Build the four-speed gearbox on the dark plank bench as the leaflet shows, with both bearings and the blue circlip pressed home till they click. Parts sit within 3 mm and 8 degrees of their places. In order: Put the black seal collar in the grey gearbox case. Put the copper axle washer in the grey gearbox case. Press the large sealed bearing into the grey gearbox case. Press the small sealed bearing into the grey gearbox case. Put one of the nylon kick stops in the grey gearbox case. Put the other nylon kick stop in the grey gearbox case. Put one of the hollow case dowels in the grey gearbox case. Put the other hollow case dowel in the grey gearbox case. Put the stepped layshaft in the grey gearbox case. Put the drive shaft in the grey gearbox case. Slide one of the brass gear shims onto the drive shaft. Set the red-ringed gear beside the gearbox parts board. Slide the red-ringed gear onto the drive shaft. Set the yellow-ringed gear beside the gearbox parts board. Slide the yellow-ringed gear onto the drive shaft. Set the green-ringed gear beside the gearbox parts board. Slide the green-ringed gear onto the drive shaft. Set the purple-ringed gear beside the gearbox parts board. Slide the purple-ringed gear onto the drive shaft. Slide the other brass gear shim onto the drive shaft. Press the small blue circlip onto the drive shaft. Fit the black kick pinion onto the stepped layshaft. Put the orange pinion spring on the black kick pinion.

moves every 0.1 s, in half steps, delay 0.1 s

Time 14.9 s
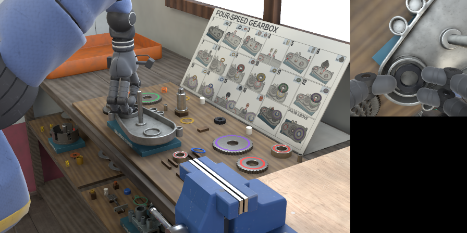C524 R463635571500600500471500404029t500473658i515526661m485522660e516485501

R496502501
hold
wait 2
R495502503
hold
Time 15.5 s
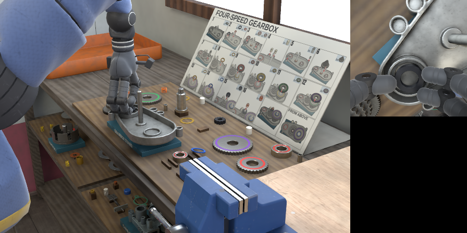C524 R463635571500600500471500404029t500473658i515526661m485522660e516485501

hold
hold
Rt500502500i500496499m500497499
Rt500500501i500499500m500499500
Rt500498500i500502500m500502500
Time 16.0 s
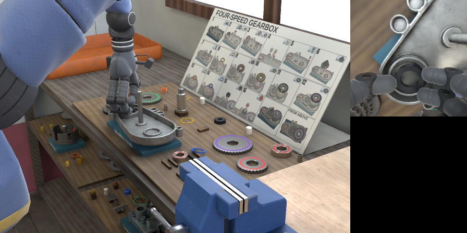C524 R463635572500600500471500404029t500473658i515526661m485522660e516485501

Rt500497500i500503500m500503500
hold
Ri500502500
R496492499
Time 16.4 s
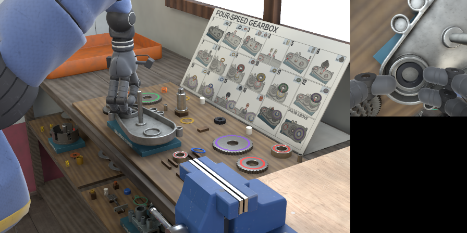C524 R463635572500600500471500404031t500473657i515528661m485524660e516485501

R496476499500500500500t500496502
R498470500t500498501i500499500m500503500
R498480500t500500501m500502500
Rt500502500
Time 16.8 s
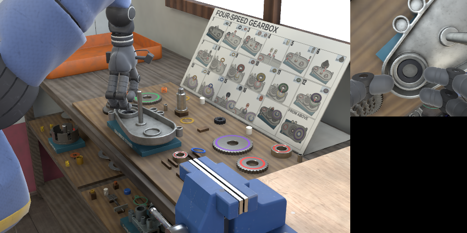C524 R463631572500600500471500404035t500470659i515528661m485526660e516483499

hold
hold
R496480518i500498499m500499499e486490505
R492464543t500503499i500497499m500497499
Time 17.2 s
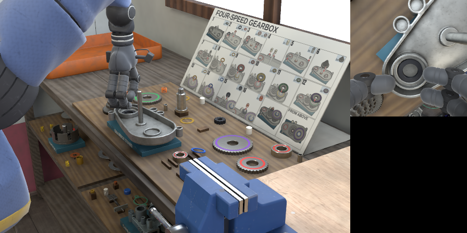C524 R463631572500600500471500404033t500471659i515527661m485527660e516483499

R488472579t500501500i500499499m500499500
R487496610t500502499i500498499m500498499
R485512628t500501500i500498500m500499500e449532589
R484516632i500499500
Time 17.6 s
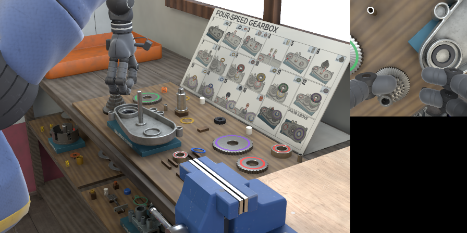C524 R461627591499600499471499404030t500473658i515525660m485525660e509483508

R484514630t500502500i500498500m500498500
R485516628t500500501i500499500m500500501
R485516628t500502500i500498500m500498500e433546587
R485520626t500500501i500500501m500500501
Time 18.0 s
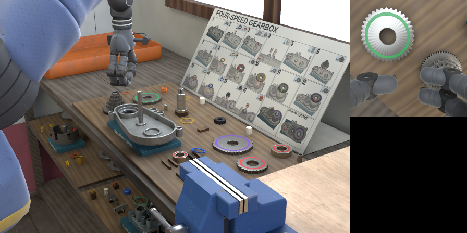C524 R458631618499600498471498404027t500474658i515524660m485524660e496491526

R487534602
R490546570m500501500
R496532534
R498510510
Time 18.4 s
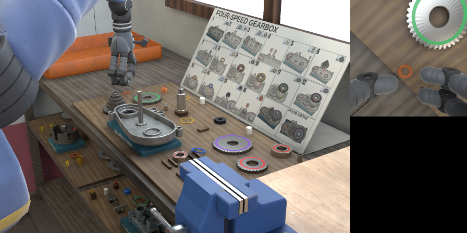C524 R456639638499600498471498404027t500475659i515524660m485524660e484501541

hold
R499496498502500499500
R498502500
R498518500e510528509
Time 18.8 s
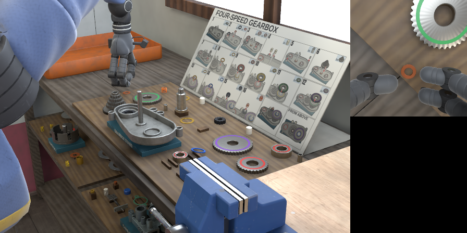C524 R456639638500600500471500404027t500475659i515524660m485524660e483502542

R497536497e524550512
R497540497e520550513
R499534498
R496518499
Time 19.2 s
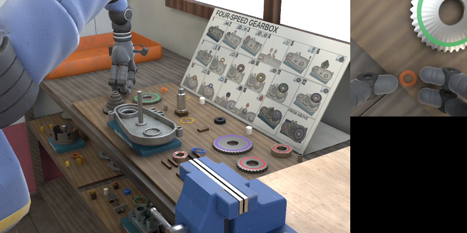C524 R456646638500600500471500404027t500475659i515524660m485524660e487509544

hold
Ri500501500
hold
Rt500504500i500496500m500496500
Rt500505500
hold
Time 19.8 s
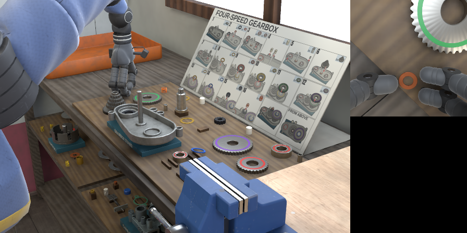C524 R456648638500600500471500404026t500475658i515523660m485524659e487510544

Ri500496501m500496501
Rt500502501i500496501m500496501
Rt500502501i500496501m500496501
Rt500503500i500495500m500495500
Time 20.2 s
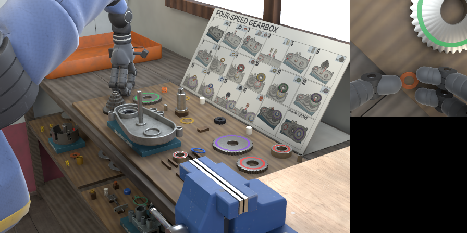C524 R456648638500600500471500404017t500480658i515518660m485519660e487510544

Rt500499500i500500501m500495500
R498504500t500501499i500499499m500499499
Rt500503498i500497498m500498498
Rt500506497i500496498m500497498
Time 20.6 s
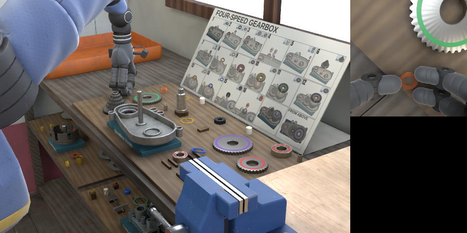C524 R456647638500600500471500404015t500479658i515517660m485517660e487510544

Rm500496498
Ri500495498
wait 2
R498498500
R498490500
R499468496
R502442484500498500500
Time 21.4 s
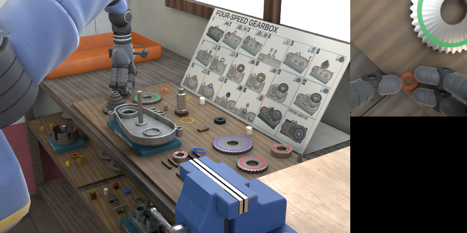C524 R456647638500600500471500404015t500480658i515517660m485517659e487510544

R507422454500496500500
R514418421500492500500
R520426396500490500500e552428420
R524442380498490500500e555434412
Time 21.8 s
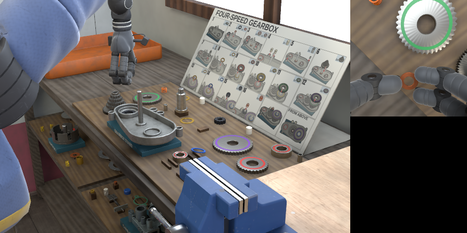C524 R457633629500600501474501403015t500480658i515517660m485517659e493499534

R526452372498490500500e558444409
R524458372498488501500e559452405
R524458372496488501500
R524458370496488501500
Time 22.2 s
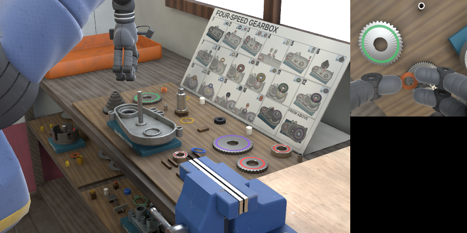C524 R463622603501600502482502402015t500480658i515517660m485517659e505485514

R524456370496488501500
R524458370496488501500e542462391
R524460372496488499500e538466388
R522466378498490500500e536476389
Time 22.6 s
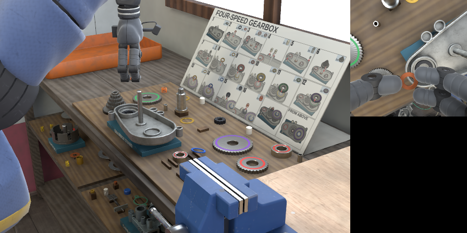C524 R469614576500600501491501400015t500480658i515517660m485517659e516476490

R517494401496492501500e533494419
R512518431e526508459
R506522466496498499500
hold
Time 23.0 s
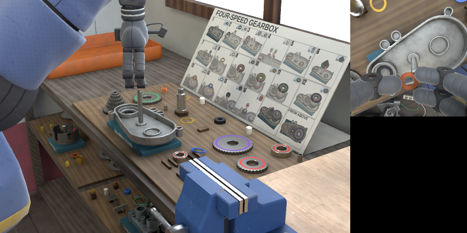C524 R473612555500600501497501400015t500480658i515517660m485517659e522473473

hold
hold
R497496497
hold
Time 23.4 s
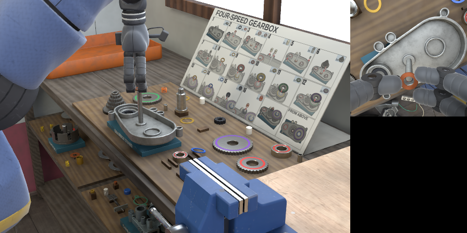C524 R473613554501600500497500400015t500480658i515517660m485517659e523473472

hold
R496496499
hold
hold
hold
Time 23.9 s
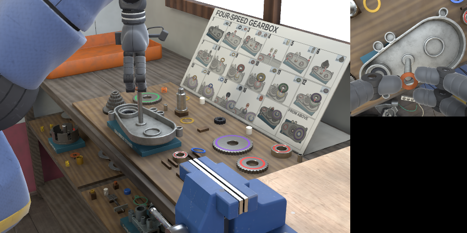C524 R473613553501600500497500400015t500480658i515517660m485517659e522473472

R500502500
R500506500
R500514500
R498522500
R496544499
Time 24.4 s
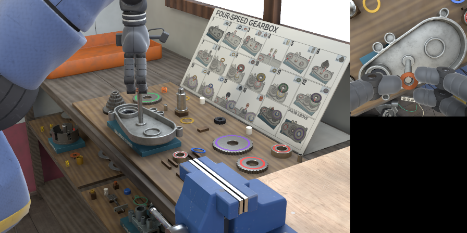C524 R473615554501600500497500400015t500480658i515517660m485517659e523474473

R496564499e519540533
R498574500e528556537
R496572499e544578533
R496564499e541574526
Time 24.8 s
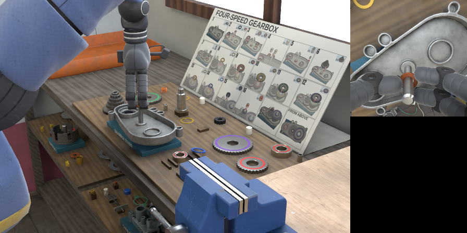C524 R473627554501600500497500400014t500480658i515516660m485517659e526482480

R498552500e526552520
R496528499t500503499i500498500m500498500e514526511
Re505510503
hold
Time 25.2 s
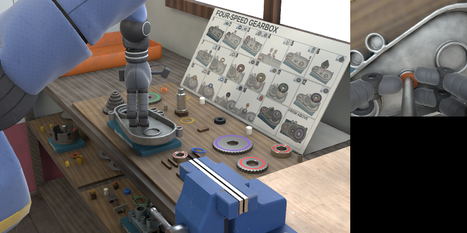C524 R473638554500600500497500400014t500480658i515516659m485517659e532493485

hold
R496478499
R496452499
R496418499e489454458
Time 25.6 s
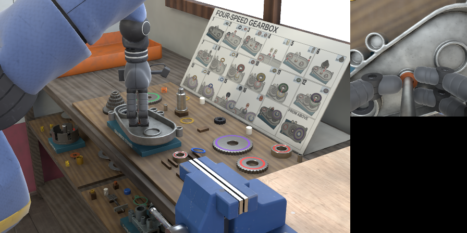C524 R473637554500600500497500400013t500480658i515516660m485516660e532492484

R496398499e483444449
R496402499e482448453
R496424499e488464464
R496456499i500498499e494482480
